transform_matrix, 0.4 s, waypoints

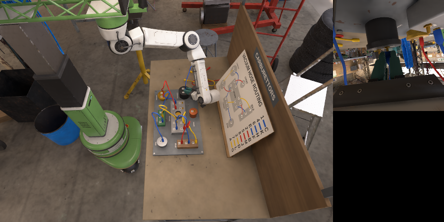R 667 51 95, -63 62 -47, -70 -71 0, 12. Base. Camera 593 -786 1125, -5 55 -84, 100 0 -7
matrix: 0.333 -0.699 -0.632 0.667 -0.326 -0.715 0.619 0.051 -0.885 0.000 -0.466 0.095; gripper: 0.012
base: 0.000 0.000 0.000

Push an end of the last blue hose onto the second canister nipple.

matrix: 0.334 -0.707 -0.623 0.667 -0.333 -0.707 0.624 0.051 -0.882 -0.001 -0.472 0.089; gripper: 0.000
